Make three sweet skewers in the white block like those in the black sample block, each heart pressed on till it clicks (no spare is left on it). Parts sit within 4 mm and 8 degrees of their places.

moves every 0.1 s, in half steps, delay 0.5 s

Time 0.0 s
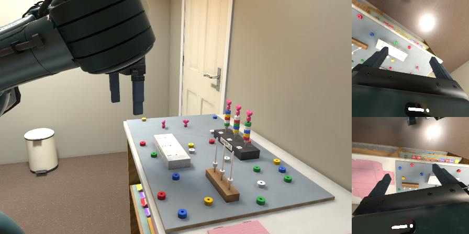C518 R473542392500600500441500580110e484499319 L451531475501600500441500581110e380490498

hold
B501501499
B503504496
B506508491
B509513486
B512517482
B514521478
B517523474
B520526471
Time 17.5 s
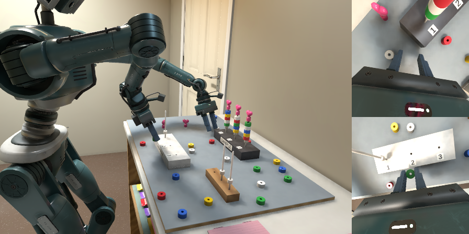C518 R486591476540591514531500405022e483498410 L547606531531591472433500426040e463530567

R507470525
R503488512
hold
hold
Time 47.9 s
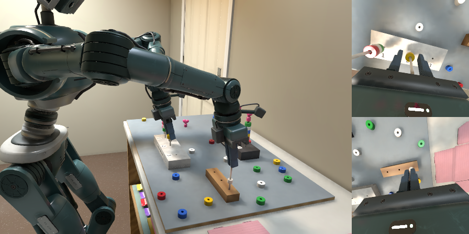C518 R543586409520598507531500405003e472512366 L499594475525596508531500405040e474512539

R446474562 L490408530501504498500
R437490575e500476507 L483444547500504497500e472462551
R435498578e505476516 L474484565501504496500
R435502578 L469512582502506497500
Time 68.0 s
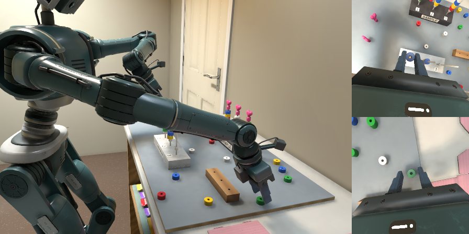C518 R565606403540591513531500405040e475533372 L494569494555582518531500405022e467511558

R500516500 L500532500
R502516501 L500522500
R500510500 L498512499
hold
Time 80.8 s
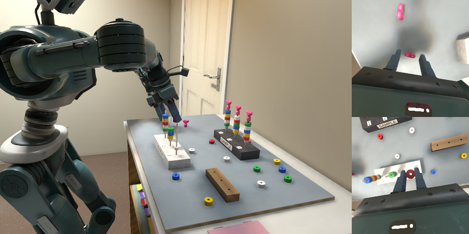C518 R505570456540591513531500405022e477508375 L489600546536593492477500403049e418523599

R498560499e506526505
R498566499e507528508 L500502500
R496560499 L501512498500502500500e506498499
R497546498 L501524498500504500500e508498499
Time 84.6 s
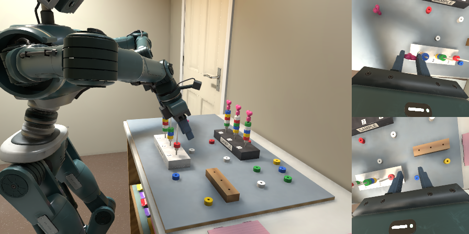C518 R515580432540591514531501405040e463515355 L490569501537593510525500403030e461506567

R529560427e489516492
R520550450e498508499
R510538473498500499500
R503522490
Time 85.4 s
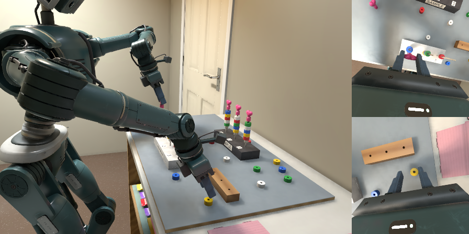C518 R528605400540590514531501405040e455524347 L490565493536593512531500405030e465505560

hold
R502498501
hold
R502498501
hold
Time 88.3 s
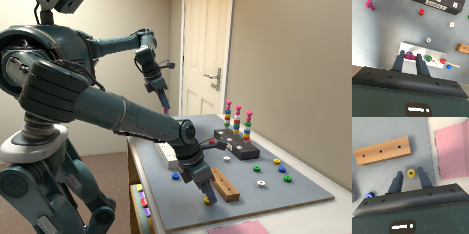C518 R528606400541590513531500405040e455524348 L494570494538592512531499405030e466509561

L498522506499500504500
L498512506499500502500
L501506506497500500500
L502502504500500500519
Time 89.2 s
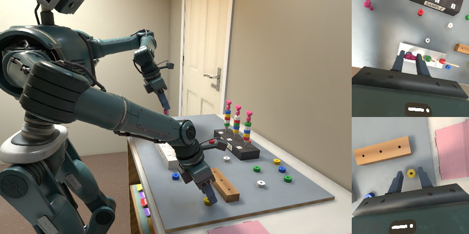C518 R528606400541590513531500405040e455524348 L494571494539591510531497405030e465509562

hold
hold
hold
hold
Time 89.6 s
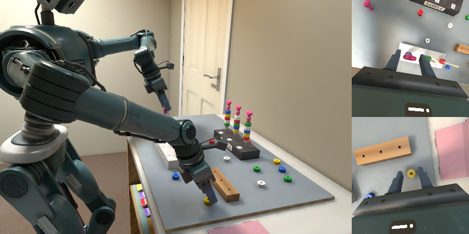C518 R528606400541590513531500405040e455524348 L494571494539591510531497405049e465509562

L500496500
L497480500502500504500
L499462502504500508500e498470493
L512458501
L526468505502500501491
L552506511
L572546514
L581568515501500498500
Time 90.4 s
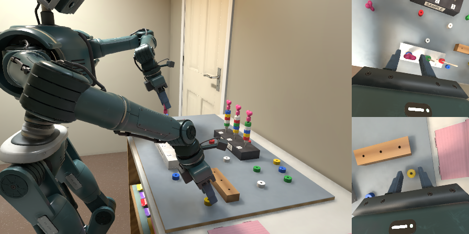C518 R528606400541590513531500405040e455524348 L494566494537592511531499405049e465506562

L583574516501500496500
L581576515
L581576515501500496500
L582576513
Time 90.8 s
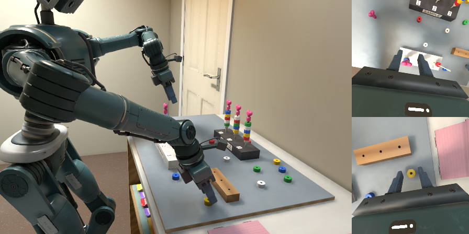C518 R528606400541590513531500405040e455524348 L504567496536593512531500405040e465508562

L582576513501502496500e516538465
L579578514e513544465
L573574512501500496500e513550460
L551564508e508540466
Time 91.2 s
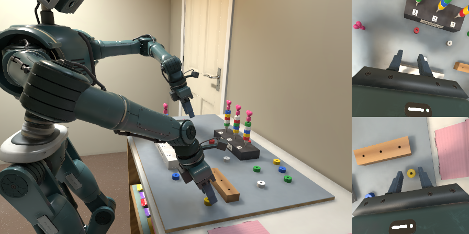C518 R528606400541590513531500405040e455524348 L520581500537592513531500405040e467515559

L529548504
L512528501
L503508500
L500500500
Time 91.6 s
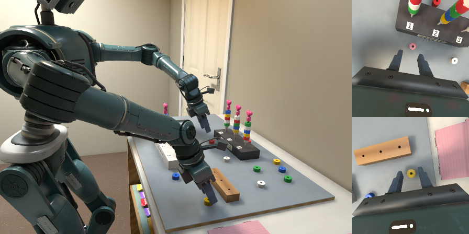C518 R528607400541590513531500405040e455524348 L540600503539591514531501405040e472528550

hold
L500502500
L501506498
L501512496
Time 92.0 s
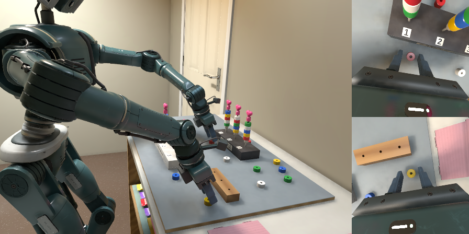C518 R528607400541590513531500405040e455524348 L544606504540591514531500405040e472531547

L501516496
L501514498
L500508500
hold
hold
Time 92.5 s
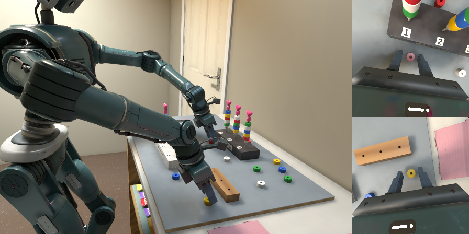C518 R528606400541590513531500405040e455524348 L544608504540591513531500405040e472532546

L500500500500500500480
hold
hold
hold
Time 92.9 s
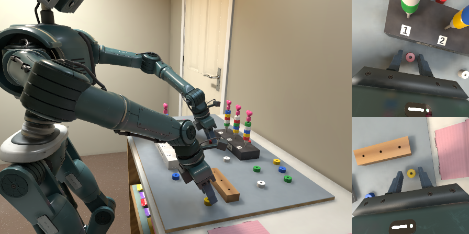C518 R528606400541590513531500405040e455523348 L544610503540591513531500405040e472533545

hold
hold
L498480499500500500495
L494460495
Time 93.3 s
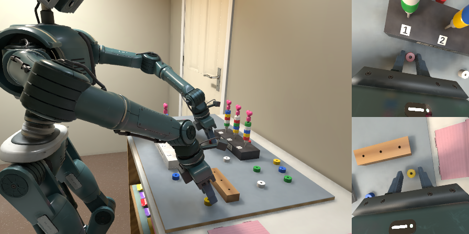C518 R528606400541590513531500405040e455524348 L544610503540591513531500405023e472533545

L478438486
L459424475
L445422467500500500500
L434430461
L429438458
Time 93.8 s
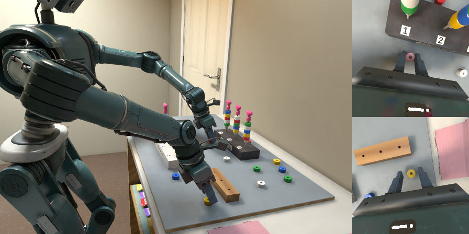C518 R528606400541590513531500405040e455523348 L543605503540591513531500405023e472531547

L426442455e500460497
L423446456e501458488
L422446455e502464484
L423446453
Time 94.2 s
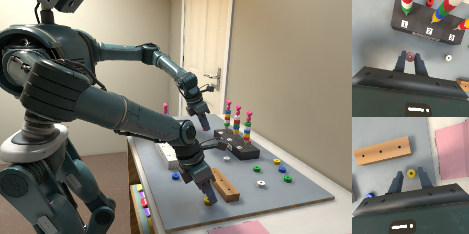C518 R528606400541590513531500405040e455524348 L532589496541590513531500405023e471522551

L423448453
L424456454
L429468458
L451492469
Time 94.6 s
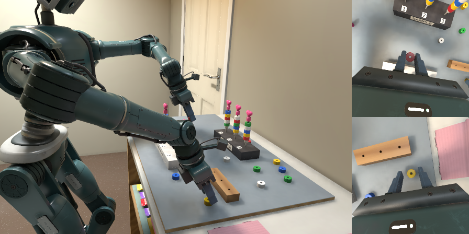C518 R528606400541590513531500405040e455524348 L517578487541590513531500405023e471515550

L475512484
L489514494
hold
hold
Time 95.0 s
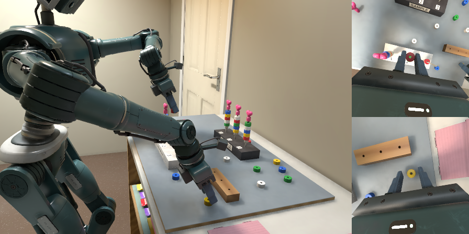C518 R528606400541590513531500405040e455524348 L499567476541590513531500405023e473508543

hold
L512502504
L522504507
L522506507
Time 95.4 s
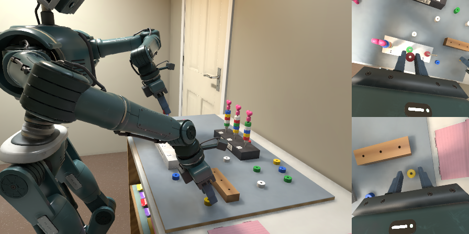C518 R528606400541590513531500405040e455524348 L495569474540591513531500405023e473508541

L516506505
L509508504
L502510501
L500514500
L498520499
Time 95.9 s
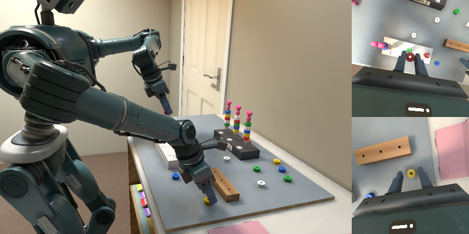C518 R528606400541590513531500405040e455524348 L497569474540591513531500405023e473509541

L500530500
R500502500 L500538500
R500508500 L500538500
R500514500 L500534500
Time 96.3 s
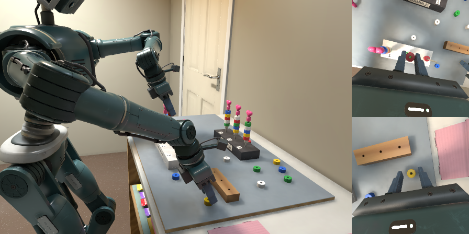C518 R528606400541590513531500405040e455524348 L500571475540591513531500405023e473510542

R500516500 L500524500
R500514500 L499512502
R498508499 L500504500
hold
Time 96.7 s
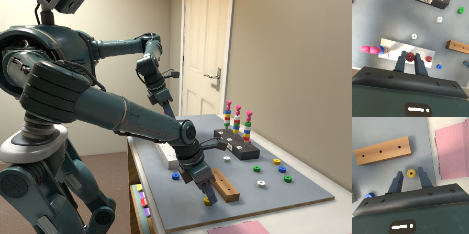C518 R528607400541590513531500405040e455524348 L500578475540591513531500405023e474515541

hold
R500500500500500500480 L500500500500500500517
hold
hold
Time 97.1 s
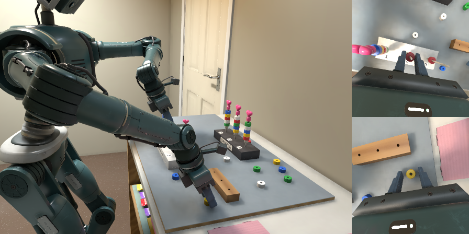C518 R528610400541590513531500405040e456525348 L500583475540591513531500405023e474517541

hold
hold
hold
R500482503500500500496 L500480500500500500509e498480499
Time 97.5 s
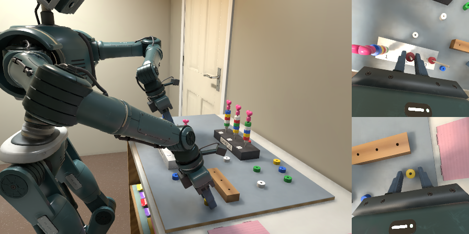C518 R528610400541590513531500405033e456525348 L500583475540591513531500405031e474517541

R496462509 L500456500500498500500
R485444531 L499430504500492500500
R474436555 L502412514500484500500
R468440571 L507416528500480500500
R463446580e523478517 L511436543500478503500e492480511
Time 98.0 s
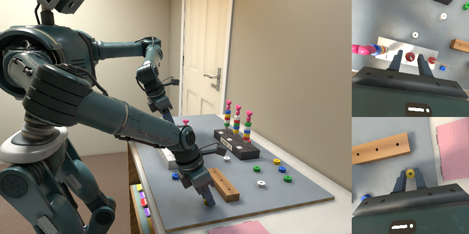C518 R528610400540590513531500405023e455525348 L500583475540591513531500405040e474515541

R462450581e528476523 L515480563500476503500e486490542
R461450580e531480528 L518522580499472502500
R461450583e537480535 L519542589499468502500
R462450581e539476539 L521546590499466502500
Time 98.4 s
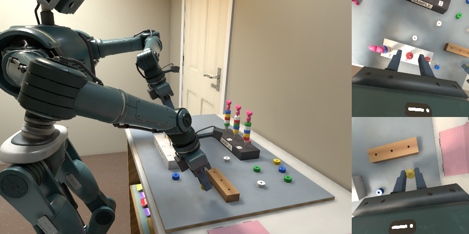C518 R524597408541590513531500405023e456521348 L500566477539591516539500408049e472506543

R463450580502500501500e540474544 L521546590500466500500
R461452580e540474550 L518548590500466500500
R461450580e542470561 L521544590500466500500
R464454575e538470560 L519546591499466502500
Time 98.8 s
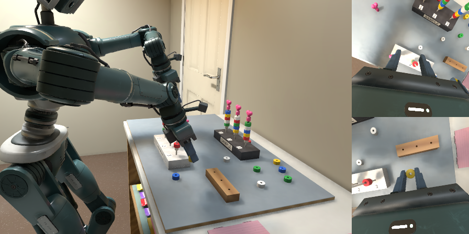C518 R514586426541590513531500405023e462516354 L503564492534591523557500418049e469507554

R473470557e527478547 L518546590499466502500
R483486537 L519546589500466500500
R493494517 L521546590500468500500
L521548590500470500500
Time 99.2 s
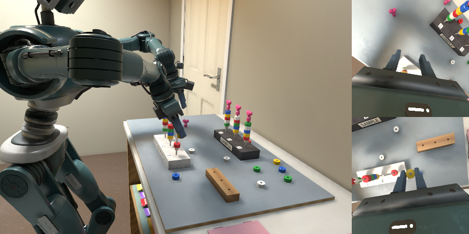C518 R507576442540590513531500405023e469512362 L507573510527592529574500433049e465511563

R500500500 L520550587500472500500
L518548580500476500500
L513544557498486499500
L506536532498492499500
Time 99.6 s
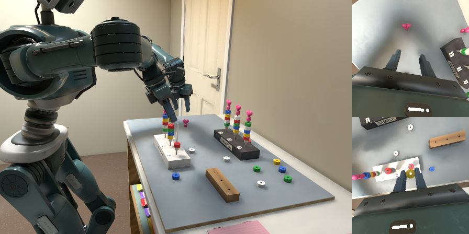C518 R500569455540591513531500405023e476507373 L512585532516592535590500457049e459518573

L502520511
hold
hold
hold
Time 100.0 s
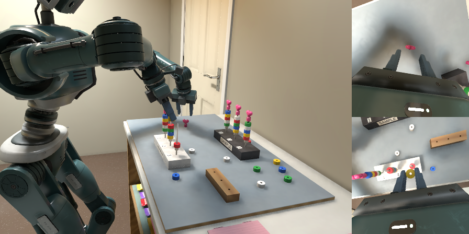C518 R500569455540591513531500405023e476507373 L516596551509593537597500476049e455524577

hold
hold
L501500498
L501498498
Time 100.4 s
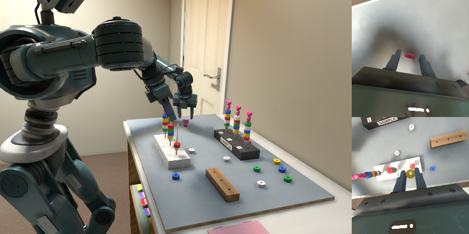C518 R500569455540591513531500405023e476507373 L516599554508593537598500478049e455525577

hold
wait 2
R513502502
R525504503
R525506503
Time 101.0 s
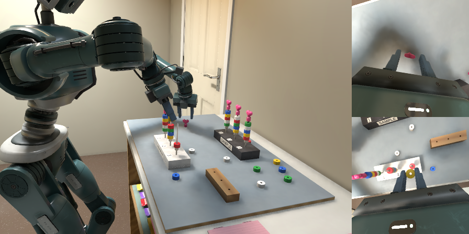C518 R500569455540591513531500405023e476507373 L516599553508593537598500478049e455525577

R520508503
R510510503
R502510501
R500514500
R500520500
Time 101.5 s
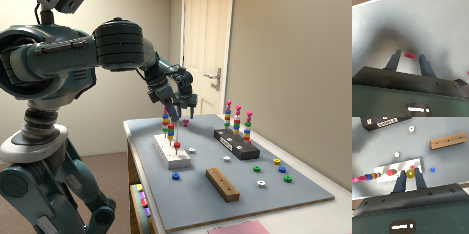C518 R503569455540591513531500405023e476508374 L516599553508593537598500478049e455525577

R499534502
R497546500
R497554500e507520508
R498556503e507526510
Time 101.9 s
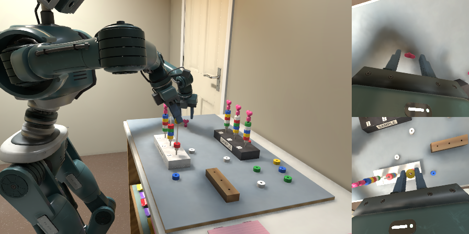C518 R505572456540591513531500405023e477509375 L516599553508593537598500478049e455525577

R499546502e505522506 Le501496498
R499534502e504520505
R499520502 L501500498
R498512499500500500517
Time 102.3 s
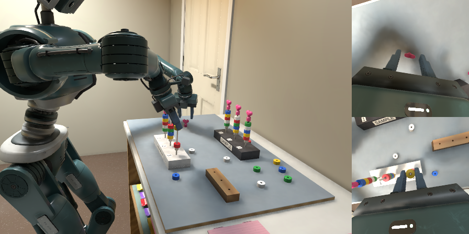C518 R505580456540591513531500405023e478514376 L516599553508593537598500478049e455525577

hold
hold
hold
hold
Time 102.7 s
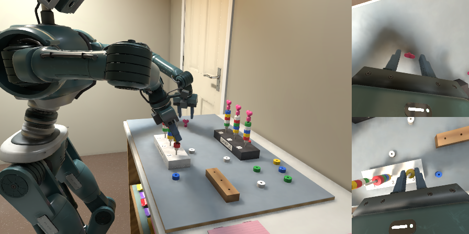C518 R505589457540591513531500405023e479518377 L516599553509593537598500478049e455525577

hold
R500482500
R500458500
R500430497
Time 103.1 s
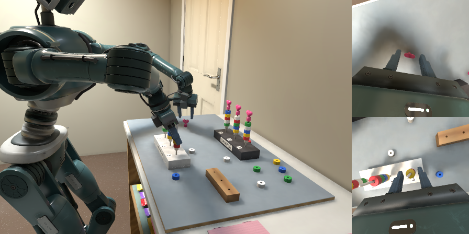C518 R505590456540591513531500405040e479519377 L516599553508593537598500478049e455525577

R500412490e486452485
R501420478e479454472
R500444463e471468461
R502492444
R501534431
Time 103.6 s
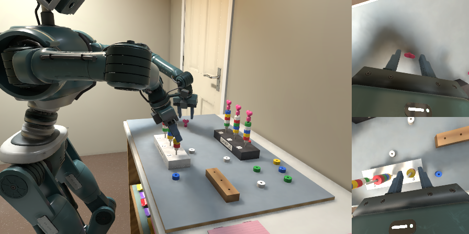C518 R505584456540591513531500405040e478514375 L516599553508593537598500478049e455525577

R499562427
R498572432
R498580449
R499588467e490536487
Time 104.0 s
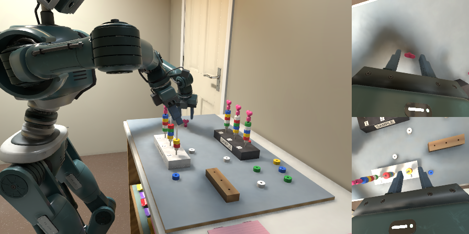C518 R505569450541590514531500405040e472508367 L516599553508593536598500478049e455525577

R500590483
R500584490
R498570493
R500548497
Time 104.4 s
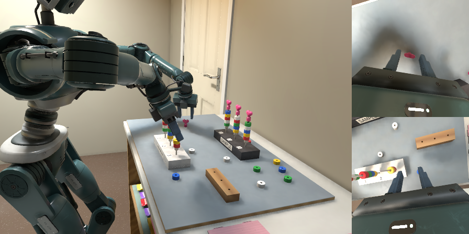C518 R505583435540590514531500405040e464517356 L516599553508593536598500478049e455525577

R500524500
hold
R500500500
hold
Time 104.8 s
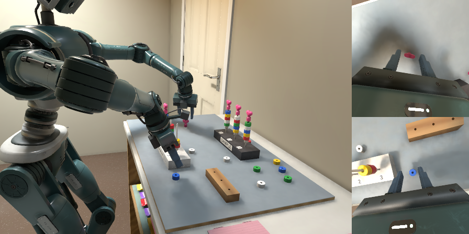C518 R505602431540591514531500405040e465525356 L516599553508593537598500478049e455525577

R500500500
R500506500
R500514500
R500516500
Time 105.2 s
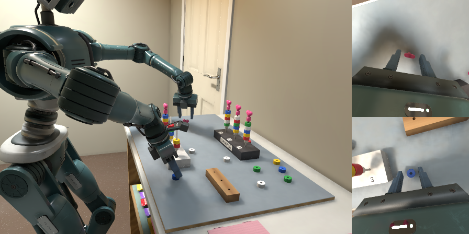C518 R505607431540590514531500405040e465527357 L516599553508593537598500478049e455525577

R500514500
R500508500
hold
hold
R500500500500500500480
